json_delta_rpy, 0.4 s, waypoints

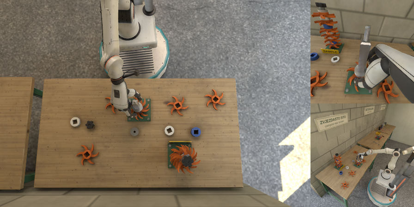R 615 19 124, 18 43 -89, 92 -38 1, 46, tips 21 20 177, 21 113 178, 9 63 94, -14 58 83, -32 58 74. Base. Camera 800 103 1214, -17 2 -98, 11 99 0

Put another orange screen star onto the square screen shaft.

{"arm": {"position": {"x": -13.1, "y": -28.7, "z": 97.4}, "rotation": {"roll": -0.1, "pitch": 0.2, "yaw": -0.6}, "grip": 0.37, "thumb": {"thumb_x": 0.0, "thumb_y": -3.4, "thumb_z": -0.1}, "index": {"index_x": 0.0, "index_y": 2.6, "index_z": -0.1}, "middle": {"middle_x": 0.0, "middle_y": -1.1, "middle_z": 10.1}, "ring": {"ring_x": -0.1, "ring_y": -0.2, "ring_z": 9.7}, "little": {"little_x": 1.7, "little_y": -2.7, "little_z": 9.9}}, "base": {"forward": 0.0, "left": -0.1, "turn_left": 0.0}}
